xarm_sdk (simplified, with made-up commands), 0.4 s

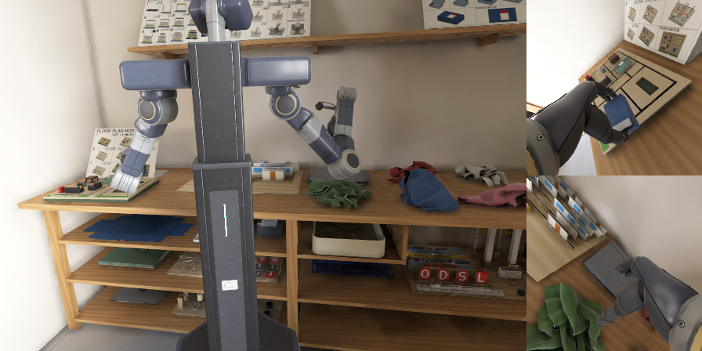R 352 -462 223, 0 0 -100, 100 0 0, 96, tips 15 -12 123, 21 106 124, 4 106 125, -13 107 122, -28 104 102. L 484 434 124, 12 3 -99, -41 -91 -7, 73, tips 15 -4 125, 24 -91 126, 6 -91 125, -10 -43 56, -22 -42 51. Base. Camera -1050 -48 477, 96 -7 -26, -8 -100 -3
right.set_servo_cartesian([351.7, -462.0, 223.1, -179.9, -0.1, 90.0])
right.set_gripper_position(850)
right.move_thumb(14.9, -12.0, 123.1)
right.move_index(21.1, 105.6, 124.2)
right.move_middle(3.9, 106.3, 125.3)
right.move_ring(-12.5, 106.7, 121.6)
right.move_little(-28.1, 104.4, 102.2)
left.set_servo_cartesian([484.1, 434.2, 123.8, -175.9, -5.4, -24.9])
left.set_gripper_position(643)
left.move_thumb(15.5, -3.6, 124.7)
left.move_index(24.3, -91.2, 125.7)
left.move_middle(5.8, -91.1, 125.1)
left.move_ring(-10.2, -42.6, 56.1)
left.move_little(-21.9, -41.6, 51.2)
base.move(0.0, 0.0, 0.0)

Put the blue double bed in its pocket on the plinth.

right.set_servo_cartesian([351.6, -461.6, 223.2, -179.9, -0.1, 90.0])
left.set_servo_cartesian([467.2, 503.8, 113.4, -175.2, -6.1, -14.1])
left.set_gripper_position(511)
left.move_thumb(15.9, -24.9, 123.7)
left.move_index(23.5, -79.4, 126.2)
left.move_middle(6.3, -79.5, 124.1)
left.move_ring(-10.6, -42.2, 55.8)
left.move_little(-21.4, -41.6, 51.0)
